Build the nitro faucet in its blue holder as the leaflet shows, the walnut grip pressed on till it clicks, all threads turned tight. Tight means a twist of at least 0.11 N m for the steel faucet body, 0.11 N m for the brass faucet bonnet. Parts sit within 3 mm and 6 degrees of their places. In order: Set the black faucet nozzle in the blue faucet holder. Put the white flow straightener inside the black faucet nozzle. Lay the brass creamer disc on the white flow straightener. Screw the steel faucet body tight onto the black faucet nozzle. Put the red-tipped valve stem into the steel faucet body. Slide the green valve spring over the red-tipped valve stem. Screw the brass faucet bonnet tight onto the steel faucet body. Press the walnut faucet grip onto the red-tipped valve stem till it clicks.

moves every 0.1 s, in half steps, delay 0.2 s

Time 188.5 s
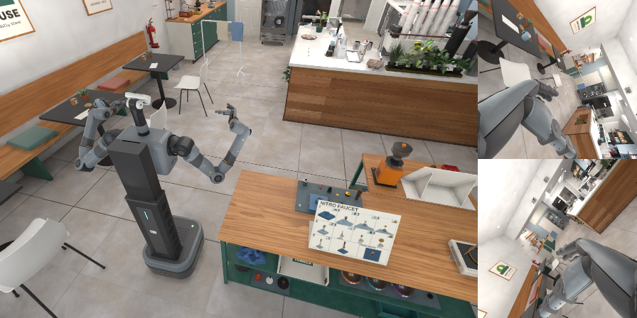C540 R478697604421499562562511578096t517487622i529606623m506607625r482607621e466773527 L303705651578493562556463426096t517513622i529394623m506393625r482393621e256758540

B504500498
B503500499
B507500498
B514500498
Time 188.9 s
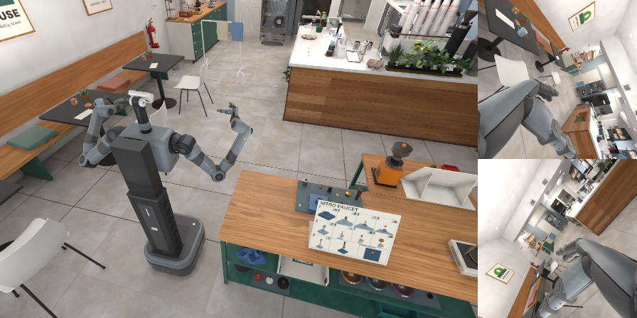C540 R480697607423499563563511577096t517487622i529606623m506607625r482607621e467773530 L307705657579493560554463425096t517513622i529394623m506393625r482393621e258758547

B521500499
R503504510 B528500502
B534500504
B539500505
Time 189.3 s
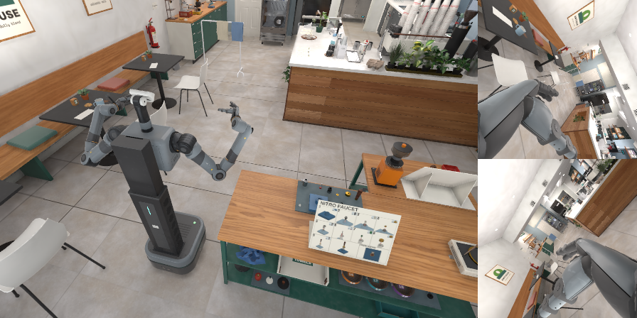C540 R482697610423499564564510576096t517487622i529606623m506607625r482607621e468773534 L309704662580493560553463424096t517513622i529394623m506393625r482393621e260758554

B544500505
B549500505
L502502504 B554501504
B558501504
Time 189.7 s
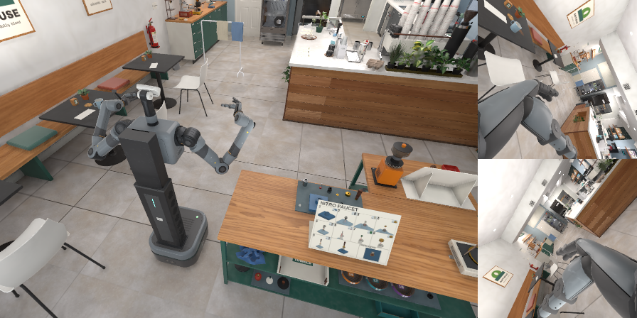C540 R487697629423499564564510576096t517487622i529606623m506607625r482607621e474773556 L314704681580493560553463424096t517513622i529394623m506393625r482393621e266758575

B561501503
B564501502
B567501501
B569501500
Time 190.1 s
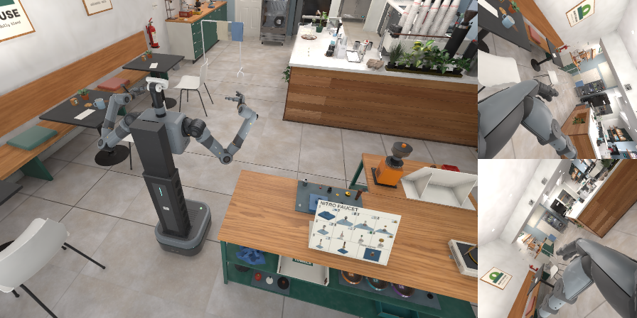C540 R493697652423499564563510577096t517487622i529606623m506607625r482607621e479773576 L320705703580493560554463424096t517513622i529394623m506393625r482393621e271758594

B571501500
B572501499
B572501498
B571500498
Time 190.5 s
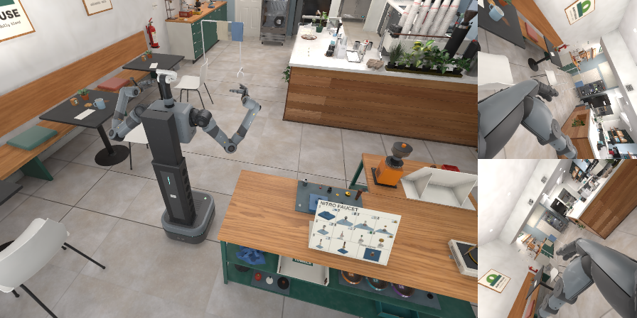C540 R501697682423499564563510577096t517487622i529606623m506607625r482607621e487773606 L327705732580493560554463424096t517513622i529394623m506393625r482393621e279758623

B570500498
B568500499
B566500500
B564500499
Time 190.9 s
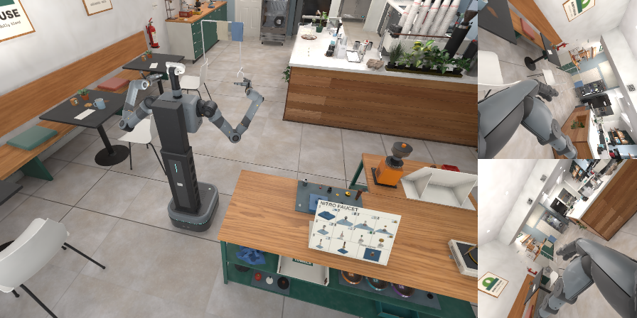C540 R509697713423499564563510577096t517487622i529606623m506607625r482607621e495773636 L336705764580493560554463424096t517513622i529394623m506393625r482393621e287758654

B560500499
B556500500
B552500500
B548500500
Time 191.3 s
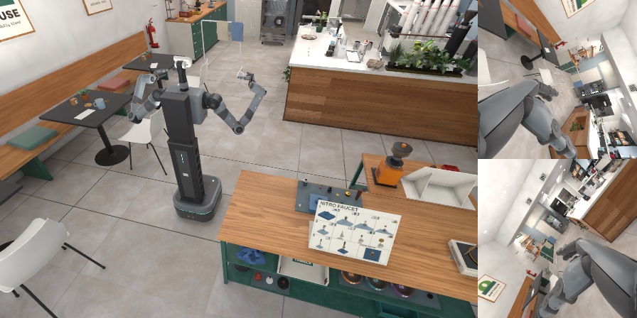C540 R516697740423499564563511577096t517487622i529606623m506607625r482607621e502773663 L343705791580493560554463424096t517513622i529394623m506393625r482393621e294758682

B542500500
B537500500
B531500500
B525500500
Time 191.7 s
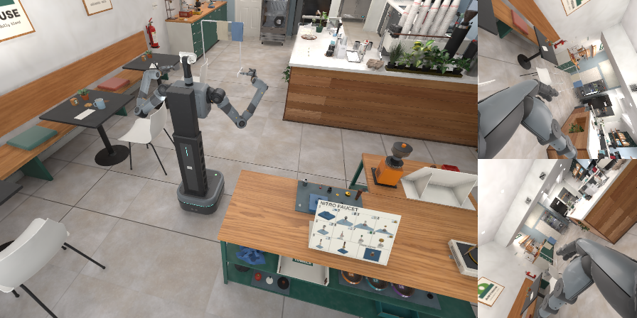C540 R522697761423499564563511577096t517487622i529606623m506607625r482607621e508773684 L349705812580493560554463424096t517513622i529394623m506393625r482393621e299758702

B518500500
B512500500
B506500500
B502500498
